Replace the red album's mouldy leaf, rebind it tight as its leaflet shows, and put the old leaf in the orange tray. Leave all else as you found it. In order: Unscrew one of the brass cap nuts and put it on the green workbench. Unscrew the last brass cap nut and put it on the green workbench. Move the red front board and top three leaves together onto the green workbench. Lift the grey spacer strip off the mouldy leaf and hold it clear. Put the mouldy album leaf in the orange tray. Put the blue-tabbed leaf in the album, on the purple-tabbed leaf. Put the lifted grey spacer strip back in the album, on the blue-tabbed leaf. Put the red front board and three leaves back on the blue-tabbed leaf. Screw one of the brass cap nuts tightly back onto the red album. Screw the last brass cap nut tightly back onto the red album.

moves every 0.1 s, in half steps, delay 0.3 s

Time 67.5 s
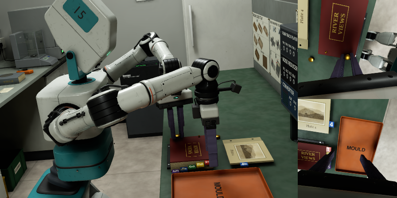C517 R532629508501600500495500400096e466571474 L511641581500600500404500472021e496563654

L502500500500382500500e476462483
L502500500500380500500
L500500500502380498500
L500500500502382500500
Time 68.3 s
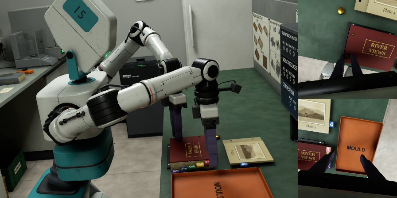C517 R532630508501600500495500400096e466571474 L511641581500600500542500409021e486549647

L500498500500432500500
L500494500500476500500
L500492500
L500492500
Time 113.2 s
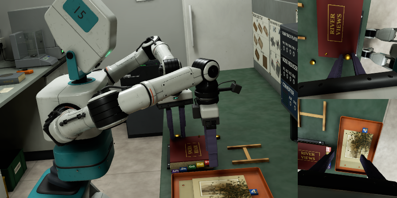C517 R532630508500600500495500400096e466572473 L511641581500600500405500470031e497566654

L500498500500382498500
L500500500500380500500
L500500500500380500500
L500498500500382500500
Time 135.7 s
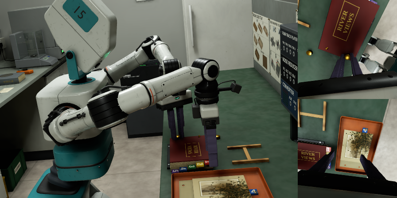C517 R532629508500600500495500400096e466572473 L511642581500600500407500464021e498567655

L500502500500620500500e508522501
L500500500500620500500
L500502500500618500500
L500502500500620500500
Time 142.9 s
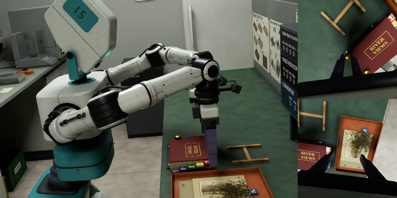C517 R532629508500600500495500400096e466572473 L538638579500600500439500421021e501574645

hold
L502500500498500502500
hold
L498500502500500500500
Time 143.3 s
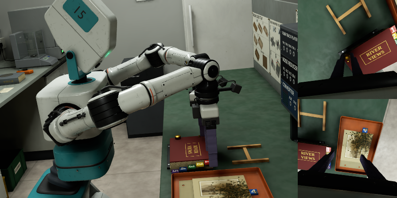C517 R532629508500600500495500400096e466572473 L537639577500600501454501411021e501573643

L489500507
L480500511500504500500
L474500513
L476500511500504500500
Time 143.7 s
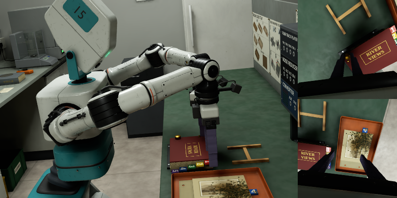C517 R532629508500600500495500400096e466572473 L536639577500600500454500411021e501573643

L485500506
L495500503
L500504502
L500508500
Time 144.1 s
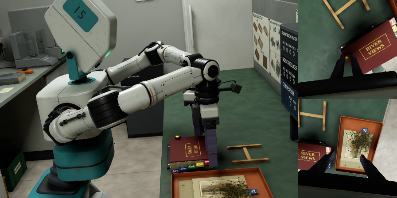C517 R532629508500600500495500400096e466572473 L531639580500600500451500413021e500572649

L500510500
L500508500
hold
hold
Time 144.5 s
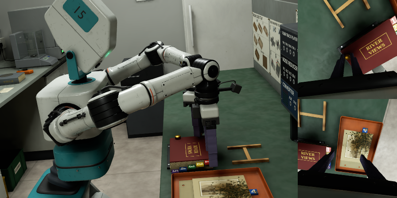C517 R532629508500600500495500400096e466572473 L531640580500600500451500413021e500572649

L500502500500550500500e500502498
L500502500500600500500
L500502500500618500500
L500502500500618500500
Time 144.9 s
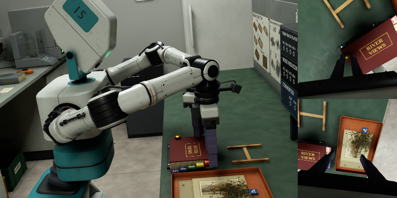C517 R532629508500600500495500400096e466572473 L531641580500600500447500415021e501573649

L500502498500620500500
L500502498500620500500
L500502498500620500500
L498502498500618500500e504512503
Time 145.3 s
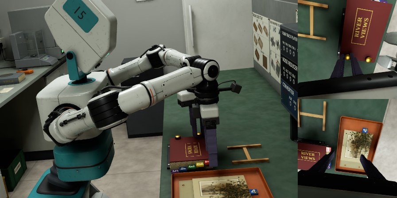C517 R532629508500600500495500400096e466572473 L531641580500600500401500487021e502576649

L498502500500618500500
L498502500500620502500
L498502500500620502500
L498502500500620500500
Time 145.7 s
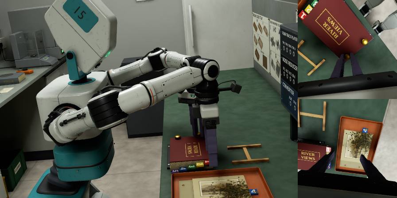C517 R532629508500600500495500400096e466572473 L531641580501600500428500569021e503579649

L498502500500620500500
L498502500500620500500e502506498
L498502500500618500500
L498502502502610500510
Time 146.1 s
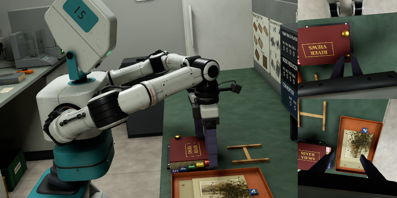C517 R532630508500600500495500400096e466572473 L532641580501600500510500600021e504582650

L498502502502570500500
hold
L500502502500504500500
hold
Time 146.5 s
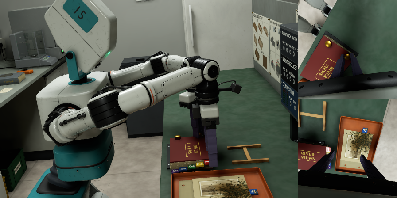C517 R532630508500600500495500400096e466572473 L531641580500600500580500560021e504584649

hold
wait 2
L500498500500450500500
L500500500500400500500
L500500498500382500500
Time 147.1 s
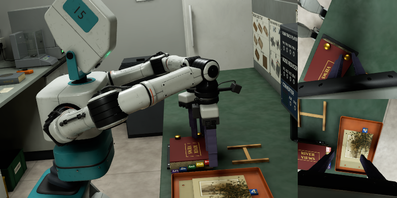C517 R532629508500600500495500400096e466572473 L531642580500600500582500557031e504584650

L500500498500380502500
L500500500500380502500e496484501
L500500500500382500500
L500498500500382500500
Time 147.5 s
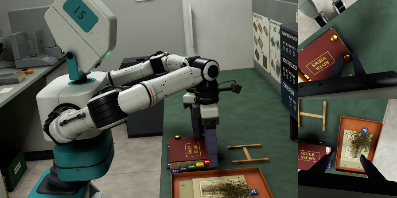C517 R532629508500600500495500400096e466572473 L531641580501600500537500593031e504583649

L498500500500380500500
L500500500500380500500
L500500500500382500500
L500500500500382500500
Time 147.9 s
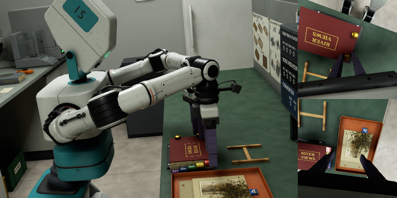C517 R532629508500600500495500400096e466572473 L531641580500600500450500587031e503580649

L500500500500380500500e494482499
L500498500500380500500
L500498500500382498500
L500500500500382498500
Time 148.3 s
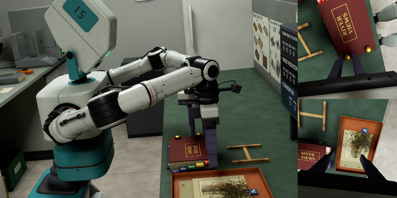C517 R532629508500600500495500400096e466572473 L531641580500600500401500515031e502578649

L500500500500380500500
L500500500500380500500e490478497
L500500500500382500500
L500500500500382500500
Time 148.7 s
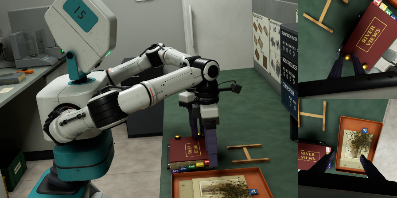C517 R532629508500600500495500400096e466572473 L531641580500600500427500432031e501574649

L500500500500380500500
L500498500500380500500
L500500500500382500500e487474492
L500500500500382500500
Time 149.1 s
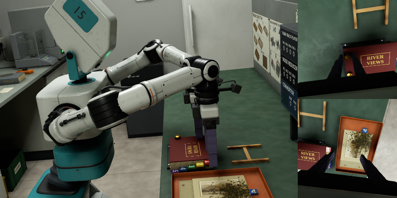C517 R532629508500600500495500400096e466572473 L531641580500600500519500402031e499569647

L500500500500382500500
L500500500500380500500
L500498500500388500469
L500500500500432500500
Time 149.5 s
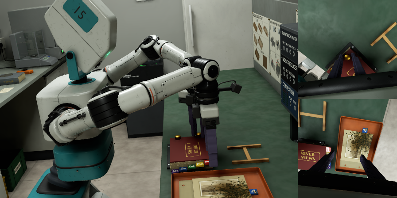C517 R532629508500600500495500400096e466572473 L531641580500600500583500444031e497564646

L500500500500476500500
hold
hold
hold
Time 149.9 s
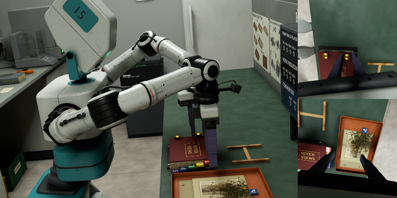C517 R532629508500600500495500400096e466572473 L531641580500600500599500515025e494560644

L500500500500550500500
L500500500500600500500
L500500500500618500500
L500500500500620500500
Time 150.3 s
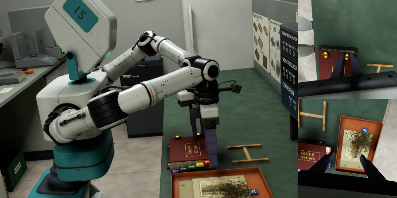C517 R532629508500600500495500400096e466572473 L531641580500600500599500512021e494560644

L500500500500620500500
L500500500500618500500
L500500500500618500500e507516505
L500500500500620500500
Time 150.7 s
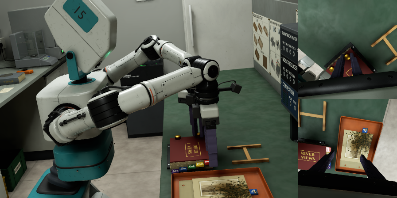C517 R532629508500600500495500400096e466572473 L531641580500600500572500431021e497565647

L500500500500620500500
L500500500500618500500
L500500500500618500500
L500500500500620500500
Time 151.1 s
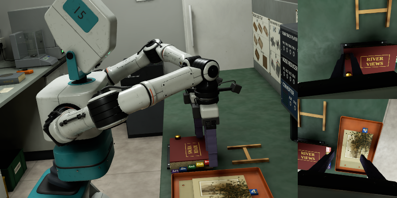C517 R532629508500600500495500400096e466572473 L531641580500600500491500400021e499570648

L500500500500620500500
L500500500500618500500
L500500500500618500500e504510501
L500500500500620500500
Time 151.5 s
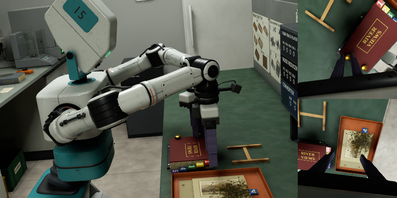C517 R532629508500600500495500400096e466572473 L531641580500600500416500445021e501574649

L500500500500620500500
L500500500500620500500
L500500500500620500500
L500500500500618500500
